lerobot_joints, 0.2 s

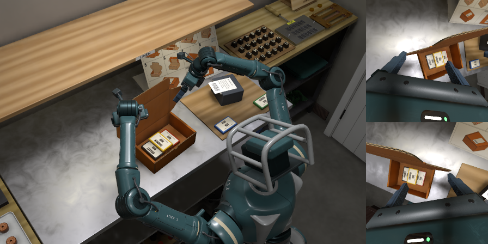R joints 127 33 -93 81 -68 89 -151, 516 -128 232, 33 24 -91, 38 -92 -10, 100. L joints 131 34 -103 78 -58 77 -164, 542 123 238, 37 -37 -85, -51 -85 15, 100. Torso joints 242. Base. Camera -200 783 1377, 40 -52 -75, -75 -66 7
{"right_j1.pos": 127.4, "right_j2.pos": 33.5, "right_j3.pos": -92.8, "right_j4.pos": 80.7, "right_j5.pos": -67.6, "right_j6.pos": 88.8, "right_j7.pos": -150.6, "right_grip.pos": 91, "left_j1.pos": 131.4, "left_j2.pos": 34.2, "left_j3.pos": -102.5, "left_j4.pos": 77.5, "left_j5.pos": -58.4, "left_j6.pos": 76.8, "left_j7.pos": -163.9, "left_grip.pos": 91, "t1.pos": 242.4, "forward.pos": 0.0, "left.pos": 0.0, "turn_left.pos": 0.0}

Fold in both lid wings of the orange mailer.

{"right_j1.pos": 124.8, "right_j2.pos": 34.3, "right_j3.pos": -90.9, "right_j4.pos": 78.4, "right_j5.pos": -69.6, "right_j6.pos": 84.5, "right_j7.pos": -159.3, "right_grip.pos": 91, "left_j1.pos": 129.2, "left_j2.pos": 31.0, "left_j3.pos": -101.8, "left_j4.pos": 73.1, "left_j5.pos": -59.1, "left_j6.pos": 76.3, "left_j7.pos": -168.1, "left_grip.pos": 91, "t1.pos": 242.4, "forward.pos": 0.1, "left.pos": 0.1, "turn_left.pos": 0.0}
